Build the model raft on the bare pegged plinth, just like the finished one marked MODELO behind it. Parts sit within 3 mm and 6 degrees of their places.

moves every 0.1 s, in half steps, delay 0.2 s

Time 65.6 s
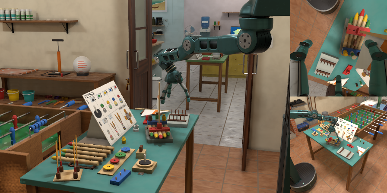C514 R539616710500600500404500528148t500416653i573542653m427542653e559538664

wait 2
R500506506503500500500
R501514516508502500500
R504524526513504499500
R507528534518506500500
R511534536523508498500e513562488
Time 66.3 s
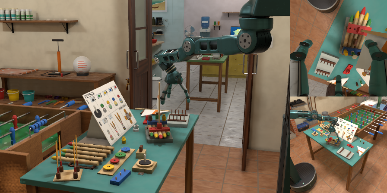C514 R539617712500600503404499528148t500416653i573542653m427542653e559540664

R512534537527508500500
R517534533527508500500
R520528528527510500500
R521524524525510501500
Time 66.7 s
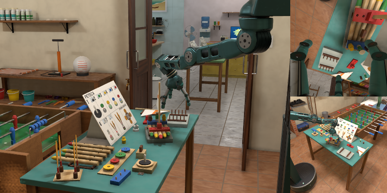C514 R541624720501598518406495533148t500416653i573542653m427542653e561554662

R522520518523508501500
R519514512518506500500
R515508505516506499500
R508504503
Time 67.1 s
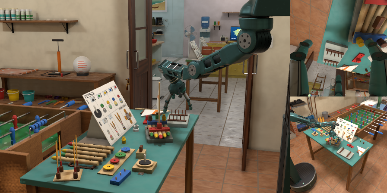C514 R545629725501594535408488537148t500416653i573542653m427542653e565568658

R503502500
hold
hold
R497484511500498506500t500505500i495497500m505497500
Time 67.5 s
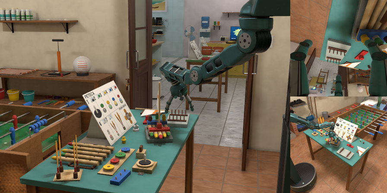C514 R547630726502591541409485539148t500416653i573542653m427542653e567573655

R492466524499498511500t500511500i491495500m509495500
R483444534502496520500t500511500i490494500m510494500
R471430540501496526500t500509500i491495500m509495500
R457420539504500531500t500506500i491495500m509495500
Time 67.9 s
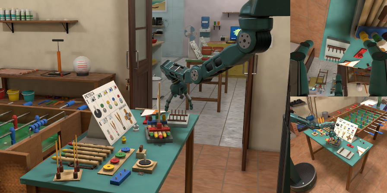C514 R546627729499591541409482538141t500421653i568539653m432539653e568571657

R440418532505504533500t500505500i491495500m509495500
R427424520508508533500t500506500i491495500m509495500
R415428510508512533500t500507500i491495500m509495500
R408438497507516532500t500508500i490494500m510494500
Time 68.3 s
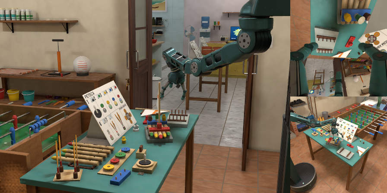C514 R537611736480588543415462537116t500431653i557533653m443533653e568562662

R405446484504520531500t500508500i490494500m510494500
R402458469504522531500t500508500i490494500m510494500
R403470458503522530500t500508500i490494500m510494500
R405486443500522527500t500508500i490494500m510494500
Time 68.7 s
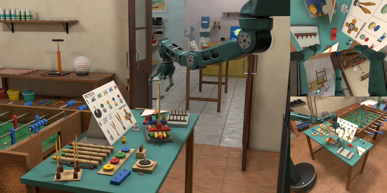C514 R518597736466580550431443544093t500440653i546526653m454526653e562555662

R410500433499524525500t500508500i489494500m511494500
R422516422499522525500t500511500i489494500m511494500
R436530415497520524500t500512500i495497500m505497500
R455542408497518521500t500512500i495497500m505497500
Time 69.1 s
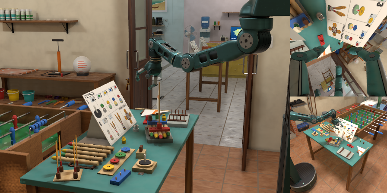C514 R498593725460572557452431554069t500450653i534520653m466520653e555559655

R470546404498516518500t500513500
R485550400498514515500t500507498i489493496m511493496
R495550399498512515500t500502500i499499500m501499500
R507550397496510514500t500504499i497498499m503498499
